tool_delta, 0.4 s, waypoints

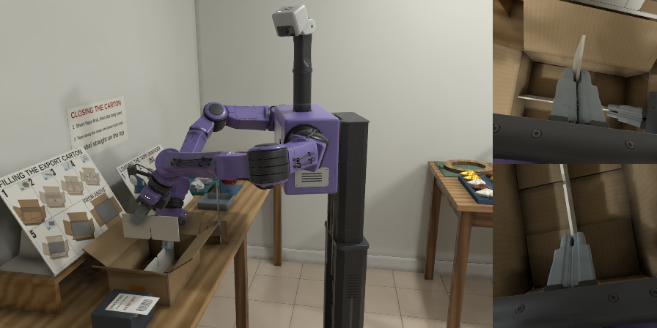R -275 624 1299, -12 84 -53, -97 0 22, 2. L -332 487 1200, -56 82 13, 22 0 98, 6. Base. Camera 705, -1 26 96, 100 2 0

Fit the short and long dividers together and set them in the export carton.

R500500501500499500502 L472532546500500500498 B500500500
